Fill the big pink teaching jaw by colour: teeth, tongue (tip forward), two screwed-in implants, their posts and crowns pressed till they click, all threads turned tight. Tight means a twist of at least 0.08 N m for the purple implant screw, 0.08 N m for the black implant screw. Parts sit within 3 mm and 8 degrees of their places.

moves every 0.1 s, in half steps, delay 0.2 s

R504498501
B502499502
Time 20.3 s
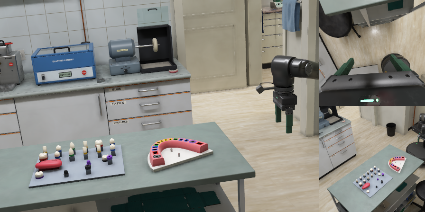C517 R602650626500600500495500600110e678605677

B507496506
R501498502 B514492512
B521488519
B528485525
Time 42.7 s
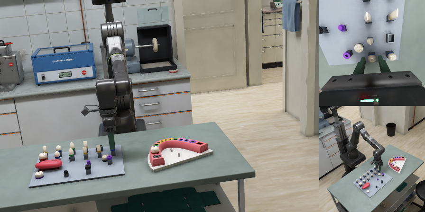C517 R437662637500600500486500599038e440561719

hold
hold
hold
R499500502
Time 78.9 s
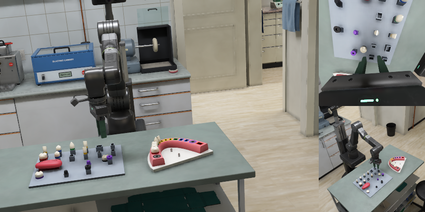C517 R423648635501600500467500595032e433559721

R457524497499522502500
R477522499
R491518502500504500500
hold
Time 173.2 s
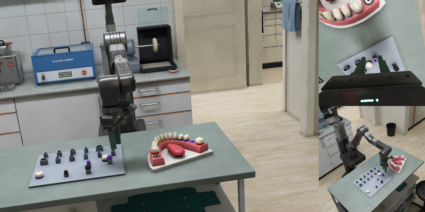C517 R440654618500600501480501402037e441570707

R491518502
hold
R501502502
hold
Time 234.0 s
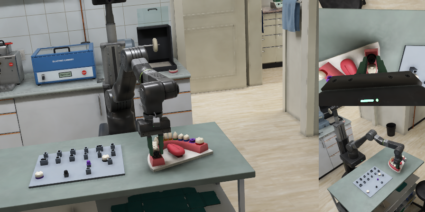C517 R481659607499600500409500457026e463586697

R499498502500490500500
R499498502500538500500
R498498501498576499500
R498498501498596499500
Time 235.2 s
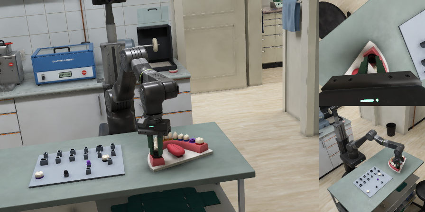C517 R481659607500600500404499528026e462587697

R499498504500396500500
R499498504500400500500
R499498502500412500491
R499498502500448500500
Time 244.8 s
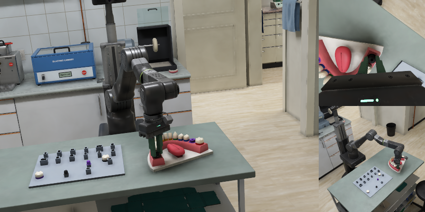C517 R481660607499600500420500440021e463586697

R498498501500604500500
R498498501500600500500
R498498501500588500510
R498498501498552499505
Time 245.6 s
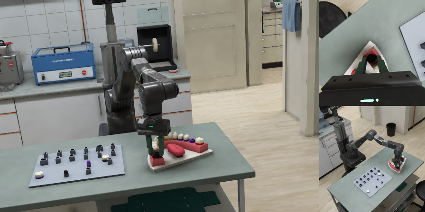C517 R481660607500600500402500521031e462586697

R499498502500396500500
R499498502500400500500
R499498502500412500491
R499498504500448500500
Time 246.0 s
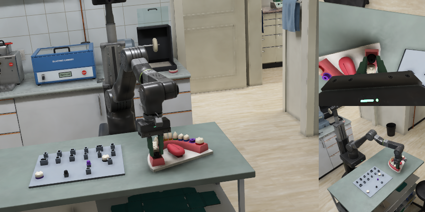C517 R481660607500600500414500449026e462586697

R498498501500490500500
R498498501500538500500
R498498501500576500500
R498498501500596500500
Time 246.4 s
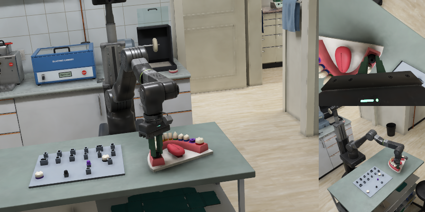C517 R481660607500600500420500441021e462586697

R497498503500604500500
R497498503500600500500
R497498503500588500510
R499498504500552500505
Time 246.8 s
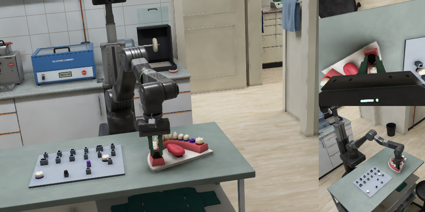C517 R481660607500600500401500511021e462586697

R499498502500510500500
R499498502500462500500
R499498502500424500500
R499498502500404500500
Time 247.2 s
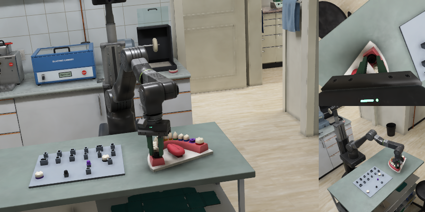C517 R481660607500600500402500522031e462586697

R499498502500396500500
R499498502500398500500
R499498502500412500500
R498498501500448500500
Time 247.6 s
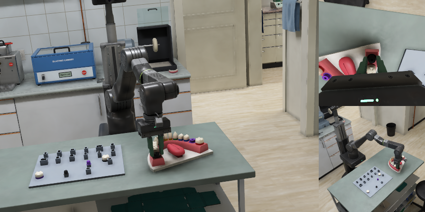C517 R481660607500600500414500449026e462586697

R498498501500482500500
hold
hold
R499498504498502499491
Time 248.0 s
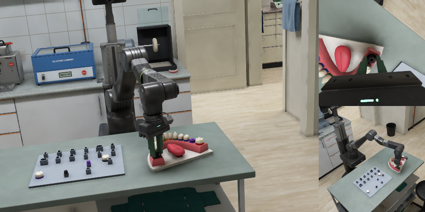C517 R481660607500600500428500430026e462587697

R499498504498508499500
R499498502500540500500
R498500501500576500500
R498500501500596500500
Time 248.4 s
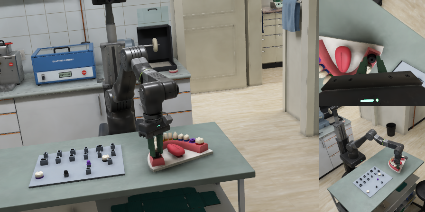C517 R481660607500600500420500441020e462586697

R498500501500604500500
R498500501500600500500
R498500501500588500506
R498500501500552500500
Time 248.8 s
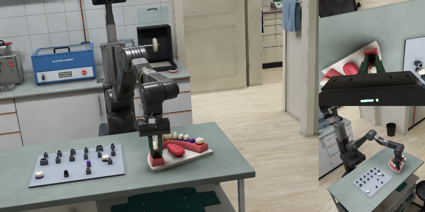C517 R481660607500600500401500511020e462586697

R498500501500510500500
R498500501500462500500
R499500502500424500500
R499498502500404500500
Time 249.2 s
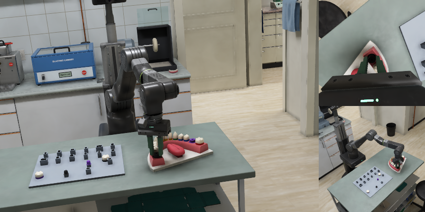C517 R481660607500600500402500521026e462586697

R499496502500396500500
R499498502500400500500
R499498502500412500491
R499498502500448500500
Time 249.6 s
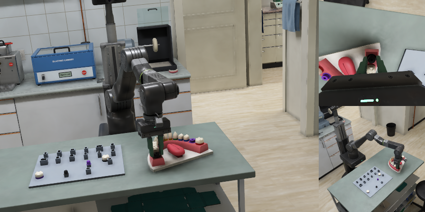C517 R481660607499600500414500449026e462586697

R499498502500490500500
R499498502500538500500
R498498501498576499500
R498498501498596499500
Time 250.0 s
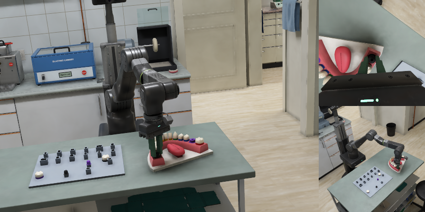C517 R481660607499600500420500440021e463586697

R498498501500604500500
R498498501500602500500
R498498501500588500510
R498498501500552500505
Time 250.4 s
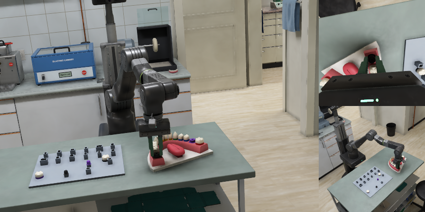C517 R481660607499600500401499511021e463586697

R498498501500510500500
R499498502500462500500
R499498502500424500500
R499498502498404499500
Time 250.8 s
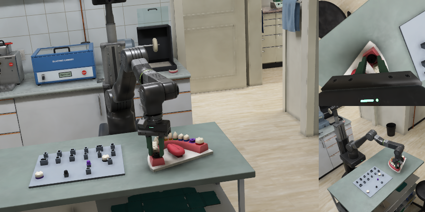C517 R481660607500600500402499522026e462587697

R499498502498396499500
R499498502500400500500
R499500502502412501491
R499500502500448500500
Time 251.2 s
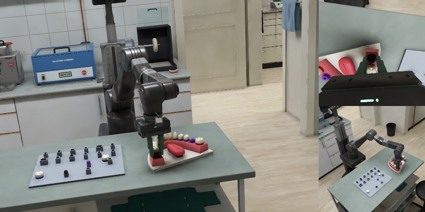C517 R481660607500600500414500449026e462586697

R498500501500490500500
R498500501500538500500
R498500501500576500500
R498500501500596500500
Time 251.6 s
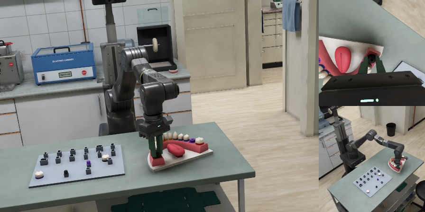C517 R481660607500600500420500440021e463586697

R498500501500604500500
R497500503500602500500
R497500503500588500510
R499500504500552500505
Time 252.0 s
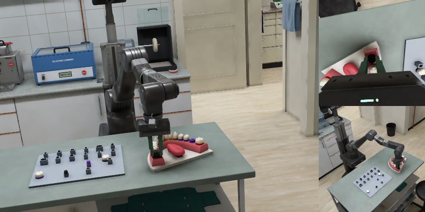C517 R481660607500600500401500511021e462587697

R499500502500510500500
R499498502500462500500
R499498502500424500500
R499498502500404500500
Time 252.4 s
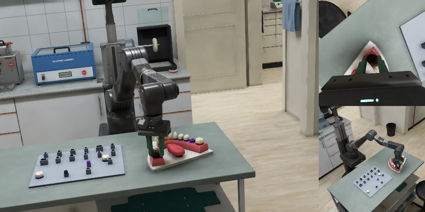C517 R481660607500600500402500522026e462587697

R499498502500396500500
R499498502500398500500
R498498501498412499500
R498498501498448499500
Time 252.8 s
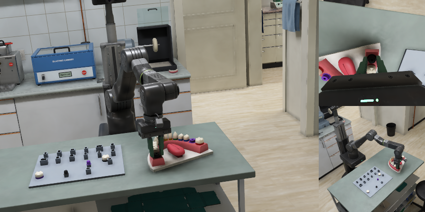C517 R481660607499600500414500449026e463587697

R499498502500482500500
R499498502
hold
R497498503500502500491
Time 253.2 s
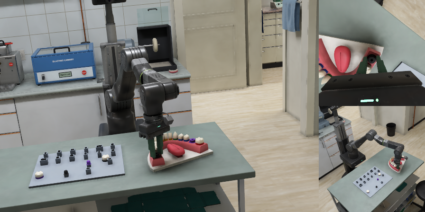C517 R481660607500600500428499430026e463586697

hold
R499498502500508500500
R499498502500540500500
R498498501500574500500
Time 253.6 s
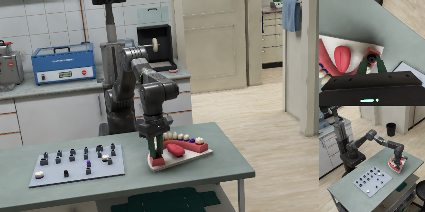C517 R481660607500600500426500432020e463586697

R498498501500596500500
R498498501500604500500
R498498501500600500500
R498498501498588499510
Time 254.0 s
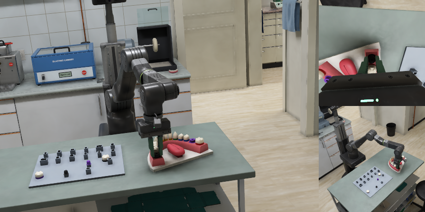C517 R481660607499600500400500493020e463587697

R498498501498552499506
R498498501500510500500
R499498502500462500500
R499500502500424500500
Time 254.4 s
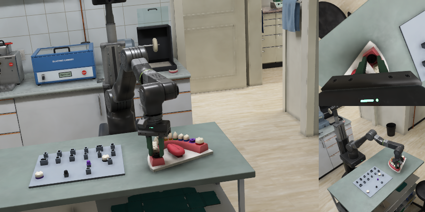C517 R481660607500600500405500532027e462586697

R499498502500404500500
R499498502500396500500
R499498502500400500500
R499498502500412500491
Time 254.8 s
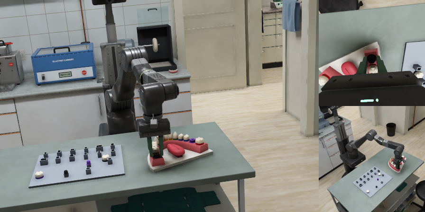C517 R481660607500600500406500466026e462586697

R499498502500448500500
R499498502500490500500
R499498502500538500500
R498500501500576500500
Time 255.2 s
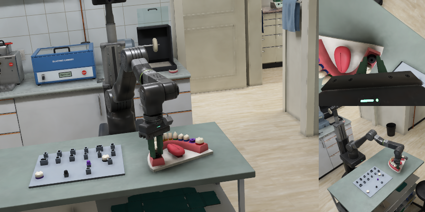C517 R481660607500600500427500432026e463586697

R498500501500596500500
R498500501500604500500
R498500501500600500496
R498498501500588500510
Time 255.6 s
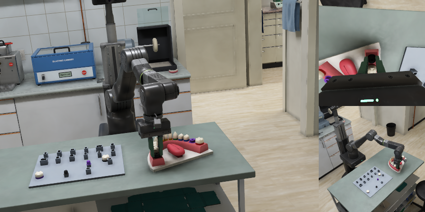C517 R481660607500600500400500493021e463587696

R499498502500552500505
R499498502498510499500
R499498502498462499500
R499498502500424500500
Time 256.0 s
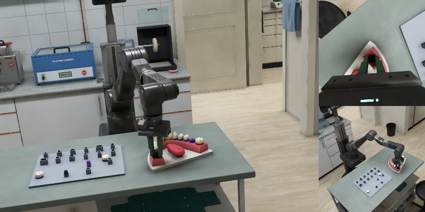C517 R481660607500600500405500532029e462587697

R499500502500404500500
R499500502500396500500
R499498504500400500500
R499498504500412500491
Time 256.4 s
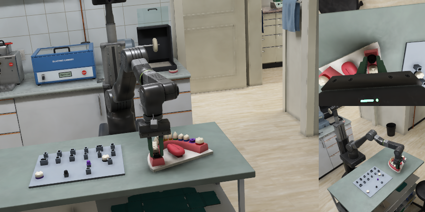C517 R481661607500600500406500466026e462587697

R498496501500448500500
R498498501500490500500
R498498501498538499500
R498498501498576499500
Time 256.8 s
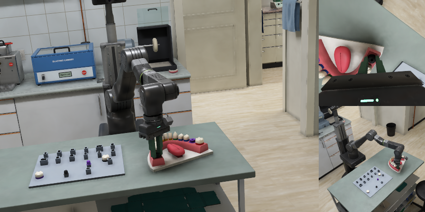C517 R481661607500600500427500432021e462587697

R498498501500596500500
R498498501500604500500
R498498501500600500500
R498498501500588500510
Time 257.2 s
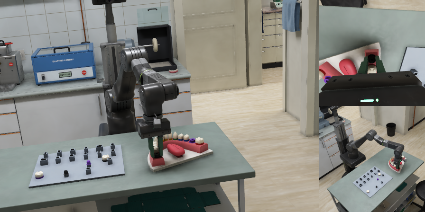C517 R481661607500600500400500493021e462586697

R498498501500552500505
R498496501500510500500
R499498502500462500500
R499498502500424500500
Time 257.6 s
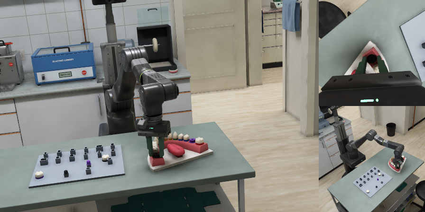C517 R481660607500600500405500532031e462586697

R499498502500404500500
R499498502500396500500
R499500502500400500500
R499498502500412500500
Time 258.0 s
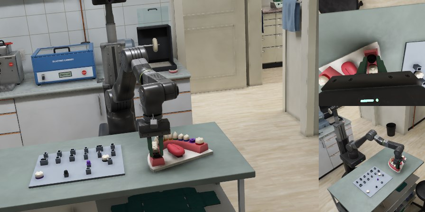C517 R481660607500600500406500466026e462587697

R499498502500448500500
R499498502498482499500
hold
hold
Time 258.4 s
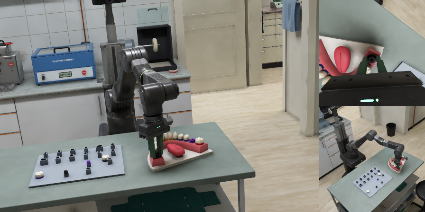C517 R481661607500600500428500430026e462586697

R499498502500502500491
R498498501500510500500
R497498503500540500500
R497498503500574500500
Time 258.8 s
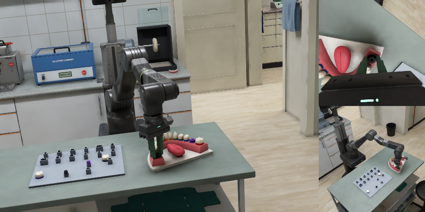C517 R481660607500600500426500432021e462586697

R497498503500596500500
R497498503500606500500
R497498503500602500500
R497498503500588500510
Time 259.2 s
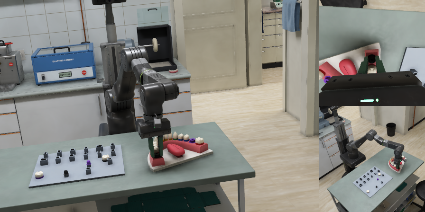C517 R481661607500600499400500492021e462586697

R499498502500552500505
R498498501500510500500
R498498501500464500500
R499498502500426500500
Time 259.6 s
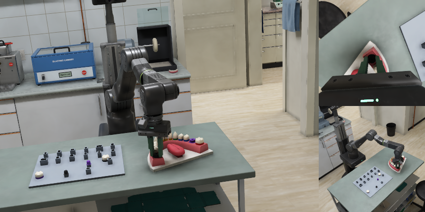C517 R481661607499600500405499531021e463586697

R499498502500404500500
R499498502500396500500
R499498502500400500500
R499498502500412500500
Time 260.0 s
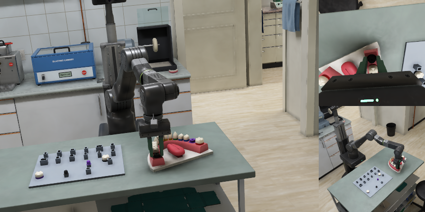C517 R481660607500600500406499466026e462586697

R499498502500446500500
hold
hold
R498498501500500500474
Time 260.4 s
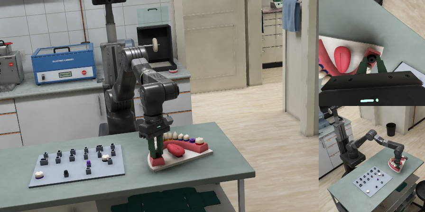C517 R481660607500600500428499430026e463586697

hold
hold
hold
hold
hold
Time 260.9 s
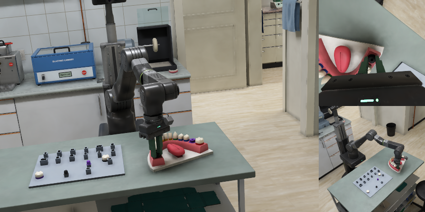C517 R481660607500600500428500430020e463586697

R499498502500508500500
R498498501500540500500
R498498501500576500500
R498498501500598500500
R498498501500606500500
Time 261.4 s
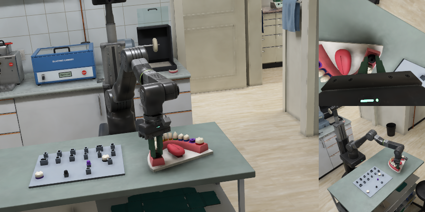C517 R481660607500600500412500453022e463587697

R498498501498602499500
R498498501498590499500
R498498501500556500500
R499498502500522500504
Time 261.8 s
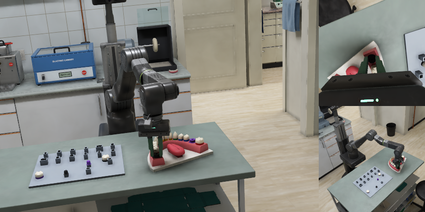C517 R481660607500600500403500525022e462586697

hold
hold
hold
hold
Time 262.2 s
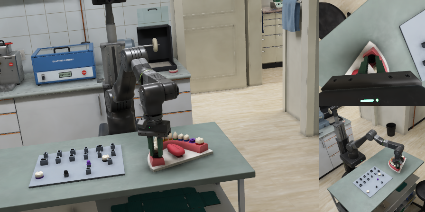C517 R481660607500600500406500534024e462586697

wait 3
R497484503
R497468503
R498454501
R493450502500496500503
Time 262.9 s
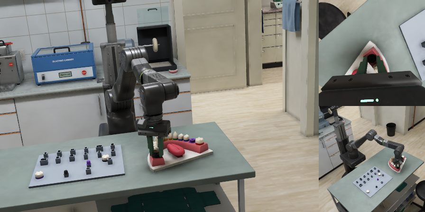C517 R481658607500600500406500534026e462585697

R469464505500488500500
R446482507500480500500
R431492508500472500500
R426496511500466500500
